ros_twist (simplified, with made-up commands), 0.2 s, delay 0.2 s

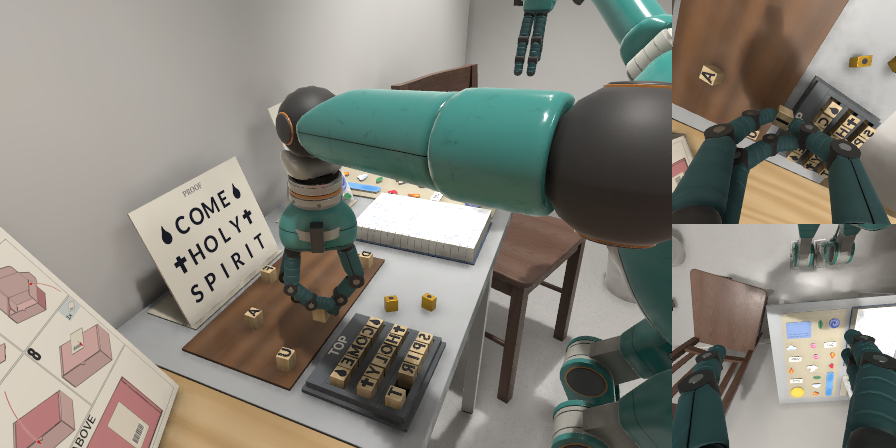R 328 -216 1043, 0 0 -100, 0 100 0, 126, tips 0 -75 146, 12 74 147, -12 74 147. L 454 431 851, 2 0 -100, -87 -49 -1, 0, tips 0 13 146, 12 -16 147, -12 9 131. Base. Camera 195 842 1223, 43 -77 -47, -88 -47 -4

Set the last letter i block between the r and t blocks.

right_twist: {linear: {x: 0.000, y: 0.000, z: 0.000}, angular: {x: 0.00, y: 0.00, z: 0.00}}
right_gripper: {position: 0.126}
right_thumb: {thumb_x: 0.000, thumb_y: 0.000, thumb_z: 0.000}
right_index: {index_x: 0.000, index_y: 0.000, index_z: 0.000}
right_middle: {middle_x: 0.000, middle_y: 0.000, middle_z: 0.000}
left_twist: {linear: {x: -0.206, y: 0.073, z: -0.008}, angular: {x: -0.03, y: 0.00, z: -0.19}}
left_gripper: {position: 0.000}
left_thumb: {thumb_x: 0.000, thumb_y: 0.000, thumb_z: 0.000}
left_index: {index_x: 0.000, index_y: 0.000, index_z: 0.000}
left_middle: {middle_x: 0.000, middle_y: 0.000, middle_z: 0.000}
cmd_vel: {linear: {x: 0.000, y: 0.000}, angular: {z: 0.00}}
